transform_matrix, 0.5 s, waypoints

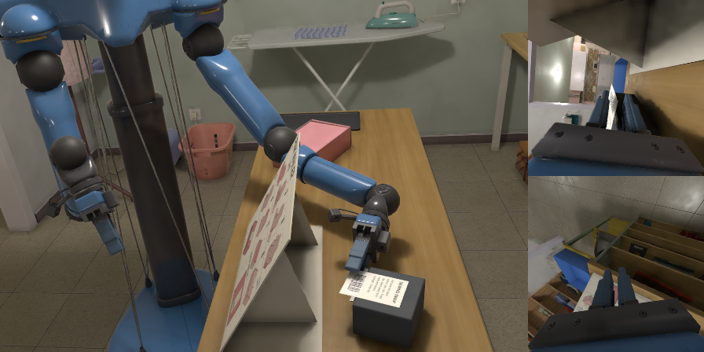R 547 -108 129, 51 23 -83, -86 11 -50, 12. L 759 342 75, 72 -67 -17, -13 12 -98, 26. Base. Camera 1501 -5 749, -85 21 -48, 29 95 -10
right matrix: 0.029 -0.857 0.514 0.547 -0.967 0.105 0.231 -0.108 -0.252 -0.504 -0.826 0.129; gripper: 0.012
left matrix: -0.685 -0.127 0.717 0.759 -0.729 0.119 -0.675 0.342 0.000 -0.985 -0.174 0.075; gripper: 0.026
base: 0.000 0.000 0.000

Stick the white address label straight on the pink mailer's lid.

right matrix: 0.031 -0.859 0.511 0.546 -0.969 0.099 0.225 -0.108 -0.244 -0.503 -0.829 0.129
left matrix: -0.685 -0.138 0.715 0.761 -0.728 0.130 -0.673 0.339 0.000 -0.982 -0.190 0.075; gripper: 0.000
base: -0.001 0.000 0.000
